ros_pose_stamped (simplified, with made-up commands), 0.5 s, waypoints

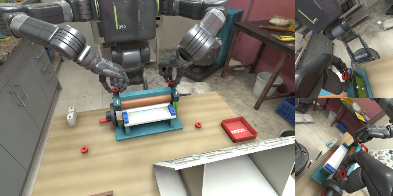R 460 -124 1062, 0 -1 -100, -10 99 -1, 22, tips 16 29 123, 24 65 125, 6 66 125, -9 40 59, -22 40 53. L 465 98 1062, 0 -1 -100, 97 26 -1, 24, tips 15 -29 124, 23 -67 125, 6 -68 125, -10 -41 58, -22 -40 53. Base. Camera 966 -115 1429, -75 17 -64, 23 97 -1
right_pose: {position: {x: 0.4599, y: -0.1244, z: 1.0615}, orientation: {x: 0.052, y: -0.999, z: 0.004, w: 0.001}}
right_gripper: {position: 0.0219}
right_thumb: {thumb_x: 0.0162, thumb_y: 0.0287, thumb_z: 0.1235}
right_index: {index_x: 0.0244, index_y: 0.0651, index_z: 0.1249}
right_middle: {middle_x: 0.0064, middle_y: 0.0662, middle_z: 0.1246}
right_ring: {ring_x: -0.0095, ring_y: 0.0399, ring_z: 0.0586}
right_little: {little_x: -0.0215, little_y: 0.0403, little_z: 0.0530}
left_pose: {position: {x: 0.4648, y: 0.0976, z: 1.0619}, orientation: {x: 0.609, y: 0.793, z: -0.005, w: 0.003}}
left_gripper: {position: 0.0236}
left_thumb: {thumb_x: 0.0149, thumb_y: -0.0285, thumb_z: 0.1239}
left_index: {index_x: 0.0234, index_y: -0.0666, index_z: 0.1254}
left_middle: {middle_x: 0.0064, middle_y: -0.0677, middle_z: 0.1253}
left_ring: {ring_x: -0.0097, ring_y: -0.0409, ring_z: 0.0585}
left_little: {little_x: -0.0218, little_y: -0.0398, little_z: 0.0532}
base: {forward: 0.0000, left: 0.0000, turn_left: 0.000}

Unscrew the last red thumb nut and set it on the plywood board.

right_pose: {position: {x: 0.4595, y: -0.1243, z: 1.0618}, orientation: {x: 0.025, y: -1.000, z: 0.001, w: -0.001}}
right_gripper: {position: 0.0032}
right_thumb: {thumb_x: 0.0166, thumb_y: 0.0441, thumb_z: 0.1191}
right_index: {index_x: 0.0227, index_y: 0.0575, index_z: 0.1228}
right_middle: {middle_x: 0.0064, middle_y: 0.0586, middle_z: 0.1217}
right_ring: {ring_x: -0.0100, ring_y: 0.0400, ring_z: 0.0622}
right_little: {little_x: -0.0214, little_y: 0.0399, little_z: 0.0563}
left_pose: {position: {x: 0.4649, y: 0.0980, z: 1.0615}, orientation: {x: 0.629, y: 0.778, z: 0.000, w: 0.001}}
left_gripper: {position: 0.0033}
left_thumb: {thumb_x: 0.0164, thumb_y: -0.0395, thumb_z: 0.1220}
left_index: {index_x: 0.0227, index_y: -0.0591, index_z: 0.1239}
left_middle: {middle_x: 0.0064, middle_y: -0.0616, middle_z: 0.1233}
left_ring: {ring_x: -0.0097, ring_y: -0.0405, ring_z: 0.0621}
left_little: {little_x: -0.0212, little_y: -0.0394, little_z: 0.0564}
base: {forward: -0.0001, left: -0.0001, turn_left: 0.000}
